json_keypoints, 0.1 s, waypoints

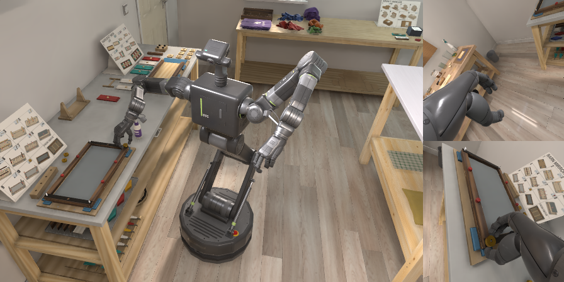R 348 -383 62, 0 0 -100, 94 -35 0, 31, tips 15 24 124, 24 70 125, 6 70 125, -10 40 64, -21 39 59. L 331 393 271, 0 0 -100, -95 30 0, 46, tips 15 -16 124, 24 -77 125, 6 -77 125, -10 -40 66, -22 -39 60. Base. Camera 1235 687 1119, -68 -40 -62, -52 85 1
{"right": {"points": [347.7, -383.1, 181.5, 324.1, -374.2, 61.4, 372.0, -392.1, 61.6], "thumb": [14.7, 23.6, 124.3], "index": [24.2, 69.7, 125.4], "middle": [5.8, 69.9, 124.8], "ring": [-9.5, 40.1, 64.1], "little": [-21.0, 38.9, 58.7]}, "left": {"points": [331.1, 393.9, 391.4, 299.5, 403.2, 271.4, 362.4, 383.5, 271.4], "thumb": [14.8, -16.1, 124.2], "index": [23.7, -76.9, 125.2], "middle": [5.7, -77.0, 124.8], "ring": [-10.2, -39.9, 65.7], "little": [-21.6, -38.9, 59.8]}, "base": [0.0, 0.0, 0.000]}

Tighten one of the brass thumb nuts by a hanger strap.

{"right": {"points": [346.5, -382.9, 181.4, 321.9, -386.4, 61.3, 372.4, -380.3, 61.5], "thumb": [14.8, 23.4, 124.3], "index": [24.1, 68.8, 125.7], "ring": [-9.5, 40.2, 65.9], "little": [-21.0, 39.4, 58.5]}, "left": {"points": [331.5, 394.2, 391.4, 299.8, 403.2, 271.5, 361.9, 383.4, 271.4], "thumb": [14.9, -16.4, 124.2], "index": [23.7, -76.2, 125.1], "middle": [6.0, -77.6, 125.0], "ring": [-10.4, -40.1, 65.8], "little": [-21.3, -39.1, 59.1]}, "base": [0.2, 0.3, -0.001]}
